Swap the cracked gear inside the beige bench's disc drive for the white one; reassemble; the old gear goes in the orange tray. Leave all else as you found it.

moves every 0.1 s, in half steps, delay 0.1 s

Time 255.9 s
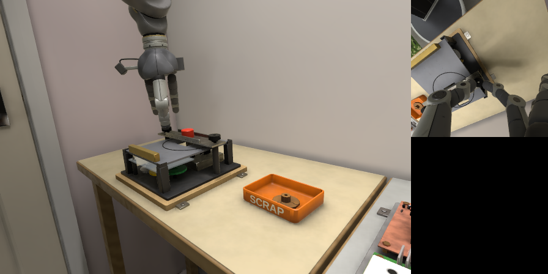C515 R472523403503600496469504595012t500481676i530625656m500517678r470624657e422414328

R498500499497400503500
R499500497497400503500
R497500497497400503500
R499500497497402503500
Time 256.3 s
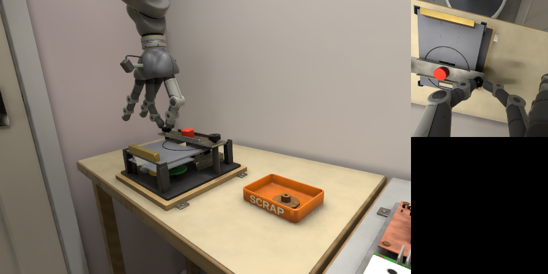C515 R471523403503600496411505546012t500481676i530625656m500517678r470624657e425414326

R501500498496402505500
R501500496496400505500
R499500497499426504500
R499500497500470500500e496500499
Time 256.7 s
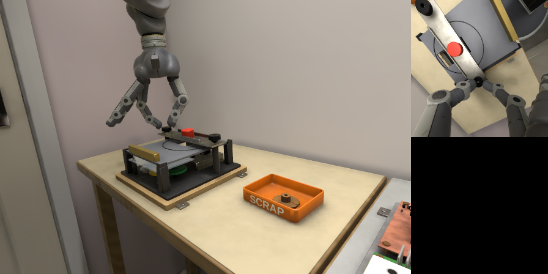C515 R471523402503600497402502478012t500481676i530625656m500517678r470624657e428414324

R500500500
R500500500500500500500
hold
R500500500m500499500
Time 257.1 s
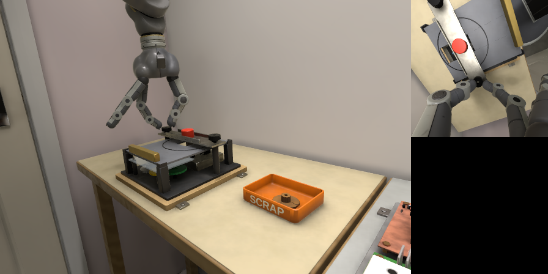C515 R471523402503600497403502476012t500481676i530625656m500517678r470624657e428414324

R499500502500502500500t500505500m500495500
R500500500500504500500
R500500500500518500500m500495500
R500500500501538498500t500505500m500495500
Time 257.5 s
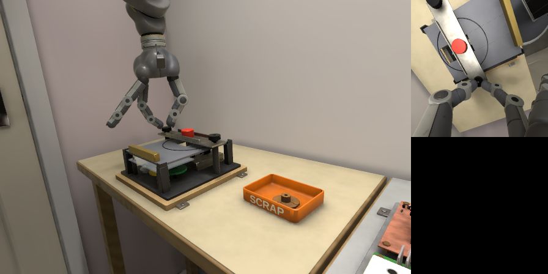C515 R471523402503600497402502482004t500485676i530625656m500513678r470624657e428414324

R499500502501562498500t500505500m500495500
R501502503503584497500t500499500m500495500
R501502503503596497500t500502499i500498501m500496498r500499501
R501504503503600497500t500505497i500495505m500492496r500494505
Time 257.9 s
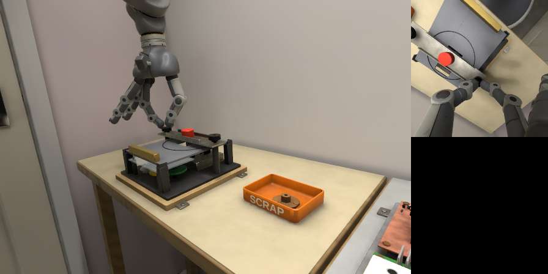C515 R471523402503600496409504541002t500485676i530625657m500511679r470624657e426414326

R503504503504600495500i500493506m500492496r500493506
R506502502502600494500i500492506r500493506
R506502502501600496500i500492506r500492506
R506502500503600497500i500492506r500492506e481502512
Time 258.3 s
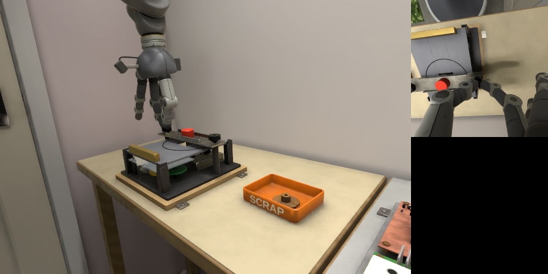C515 R471523403503600496464505593003t500485676i530616664m500511678r470617664e423415328

R505502498504600495500i500492505r500492506
R505502498502602494500i500492505r500492505
R505502498502604494500i500492505r500493504
R506502496504604495500i500492505r500496502
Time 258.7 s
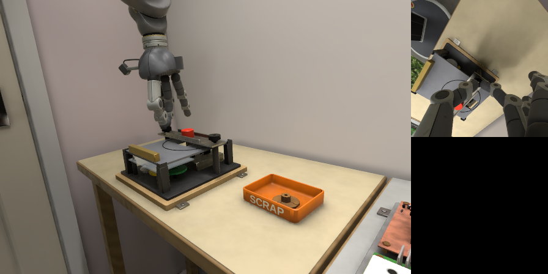C515 R472523403503600496541502591003t500486676i530607670m500512678r470606671e419415331

R504502495504604495500i500492505r500495503
R504502495503606497500i500494503r500495503
R504502495501606496500
R502500494501604496500e473506516
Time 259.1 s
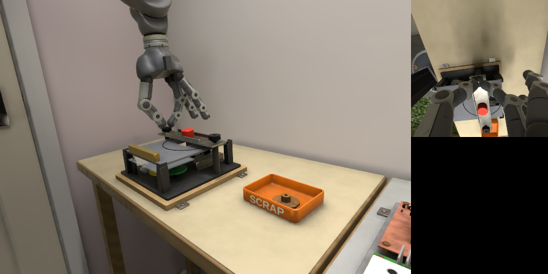C515 R473523403503600496594498533003t500486675i530599675m500512679r470601674e415416333

R500502494504604495500i500499501
R500502494504604495500
R500502494501606496500
R500502496501608496500
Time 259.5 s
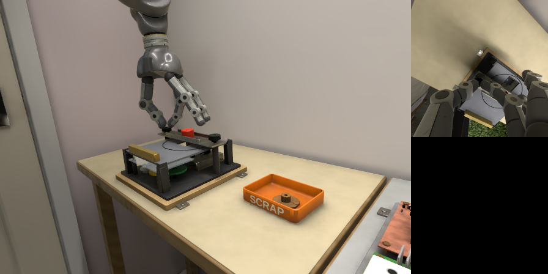C515 R473523402503600496589496454003t500486676i530598675m500512679r470601674e410417336

R499502497502610494500
R499502497504610495500
R499502497504610495500e458522527
R498502499502612494500
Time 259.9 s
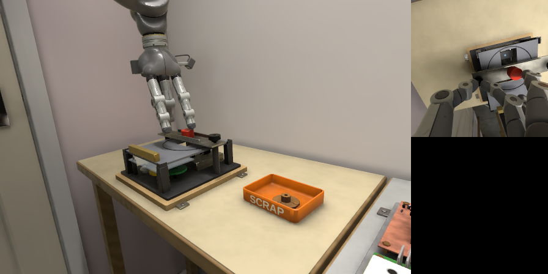C515 R472523401503600497524496403002t500485676i530598675m500511678r470601674e402421340

R497502501502616494500
R498502499504616495500
R497502501503616497500
R497502501503616497500
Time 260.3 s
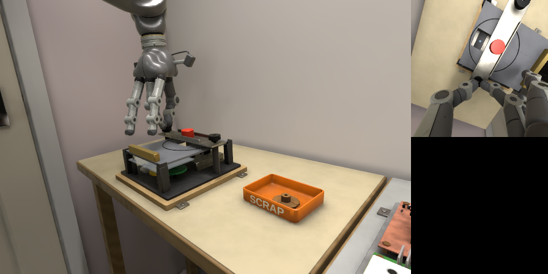C515 R471523402503600496439499420002t500485676i530598675m500511678r470601674e392428348

R499502502501592496500
R497502501501546498500
hold
R500500500
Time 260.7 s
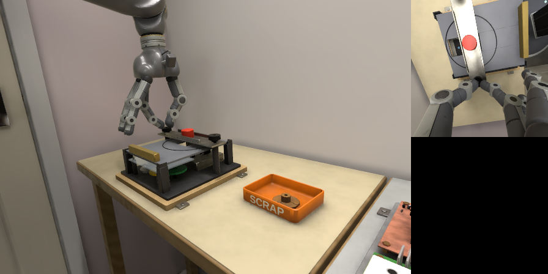C515 R471523402503600496412501453002t500485676i530598675m500511678r470601674e387434353

hold
Rt500505498i500503498m500493497r500501499
Rt500501499i500512493m500498498r500510494
Rt500496500i500516490m500505499r500520486
Rt500494500i500516490m500507500r500521485
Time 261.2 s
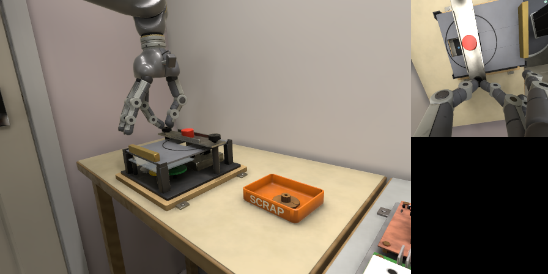C515 R471523402503600496412501453002t500485676i530604672m500511678r470605671e387434353

Rt500494501i500516489m500508501r500515489
Ri500513490m500505501r500508493
Rt500498500
hold
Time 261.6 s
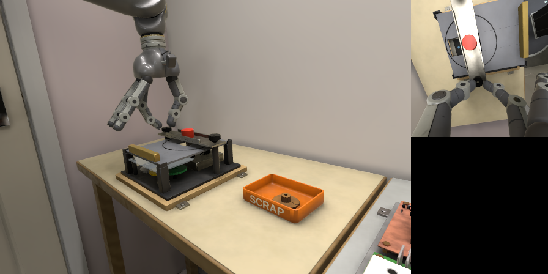C515 R471523402503600496412501452015t500480676i530622659m500518678r470623658e387434353

R500494500
R501482498500498500500
R504474495500480500500
R510474489500444500500
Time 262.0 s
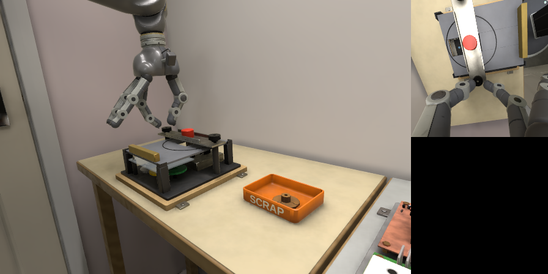C515 R471521402503600496413501450016t500479676i530625657m500519678r470624657e388432351

R517480483500416500500
R521486478502404501500
R519492477501400503500
R518494479499398502500
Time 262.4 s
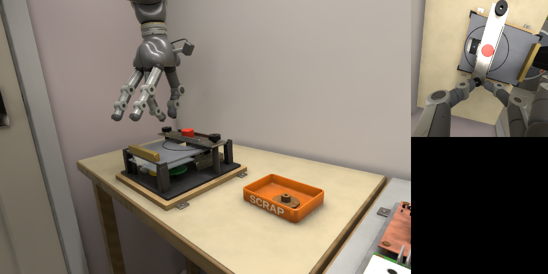C515 R475517398504600499461501408016t500479676i530625657m500519678r470624657e397421339

R520496480500398500500
R518498479500398500500
R518498479500400500500
R518500479500402500500
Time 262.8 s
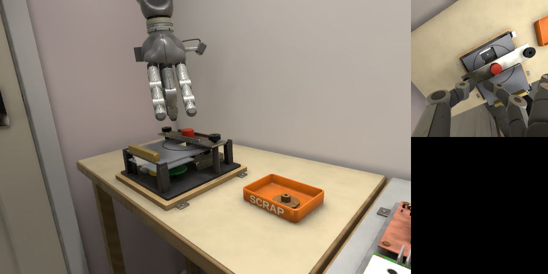C515 R479516393503600502539501408016t500479676i530625657m500519678r470624657e407414330

R520500480499404502500
R518500481499406502500
R517500483500408500500
R518500481498408499500
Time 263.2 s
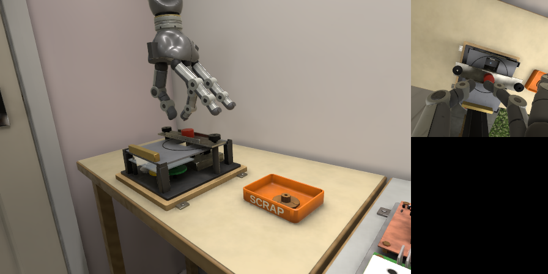C515 R483517389500600503591501458016t500479676i530625657m500519678r470624657e415412324

R518500481498408499500
R518502481500408500500
R518502481500408500500
R518502481498408499500
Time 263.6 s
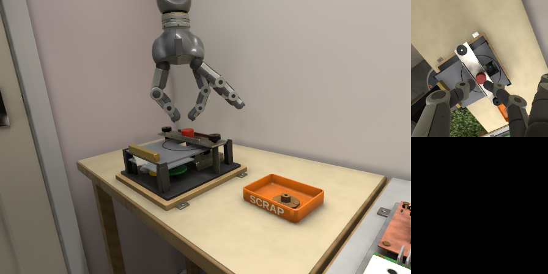C515 R487517385499600502596501528016t500479676i530625657m500519678r470624657e420411321

R517502483498408499500
R518502481500406500500
R518502481500404500500
R518502479500404500500e510500495
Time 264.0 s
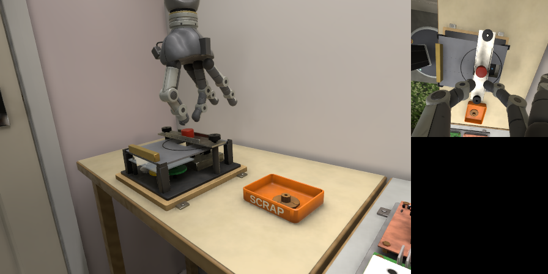C515 R491517380498600501553500585016t500479676i530625657m500519678r470624657e424411319

R518502481501404498500
R518502481501404498500
R518502481500406500500
R518502481500408500500
